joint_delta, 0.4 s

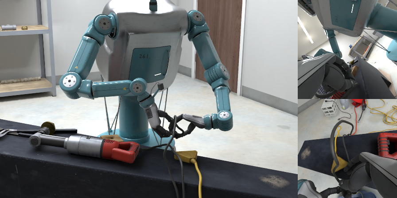R joints 48 39 -54 117 34 -66 130, 525 -68 513, 4 84 -54, 50 -49 -72, 27, tips 15 26 124, 21 68 125, 4 68 125. L joints 65 7 -59 40 122 -89 -129, 476 -23 466, -28 -66 -70, 53 50 -69, 21, tips 15 -29 124, 22 -65 125, 4 -65 125. Torso joints 15. Camera 1961 -900 1101, -86 43 -27, 45 89 0

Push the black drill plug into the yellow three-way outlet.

R486448519452499502562501t500500500i500500500m499500500 L499502500503500501499485t503466485i498521492m500512495
